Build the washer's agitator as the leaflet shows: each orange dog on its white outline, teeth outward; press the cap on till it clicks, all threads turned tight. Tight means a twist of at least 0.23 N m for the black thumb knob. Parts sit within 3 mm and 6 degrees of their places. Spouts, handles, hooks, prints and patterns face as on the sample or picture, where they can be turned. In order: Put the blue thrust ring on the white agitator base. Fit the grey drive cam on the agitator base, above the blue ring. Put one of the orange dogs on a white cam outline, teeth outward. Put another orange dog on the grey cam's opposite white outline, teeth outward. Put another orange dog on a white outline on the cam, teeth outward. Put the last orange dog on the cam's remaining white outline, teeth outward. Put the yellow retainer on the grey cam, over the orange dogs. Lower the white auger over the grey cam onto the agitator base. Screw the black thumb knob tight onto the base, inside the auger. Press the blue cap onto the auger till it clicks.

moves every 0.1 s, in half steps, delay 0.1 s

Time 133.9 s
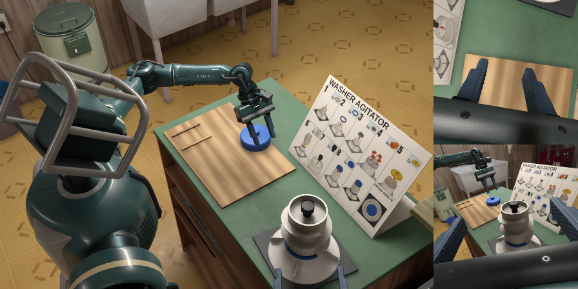C545 R531716373509507599599489492110e468759310 L519759512532584457415506448046e425715539

L486526565488466492500
L486528565491466492500
L486528565491464492500
L487526566490464491500
L487526566490466491500
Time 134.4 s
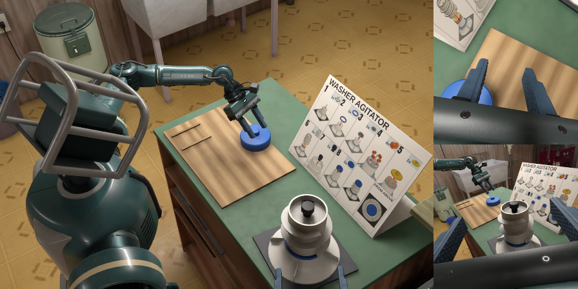C545 R531716373509507599599489492110e468759310 L515766530552577463437505423046e411715541

L486526565491466492500
L487526563491468492500
L488522556491470492500
L489520549493476493500
L492512533496484496500
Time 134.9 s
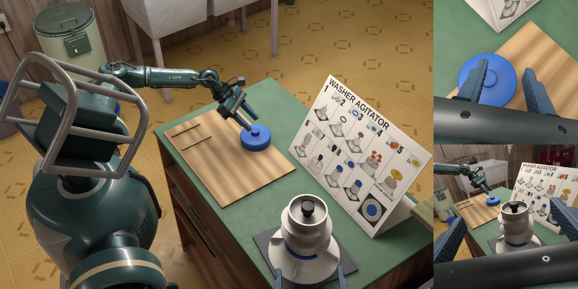C545 R531716373509507599599489492110e468759310 L511773546567569474462502407046e404715541

L497508519497490497500
L499504507
L499502501500498500500
hold
hold
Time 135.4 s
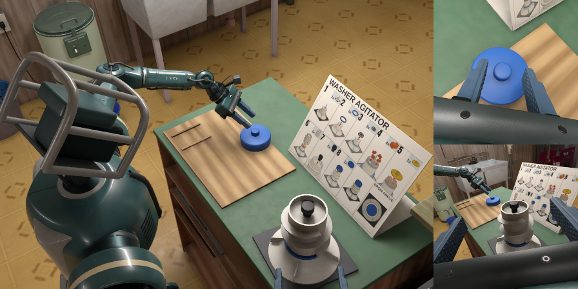C545 R531716373509507599599489492110e468759310 L511774550570568477469500405046e404715541

L503506500
L507514498
L510526495
L512532495
L511530496
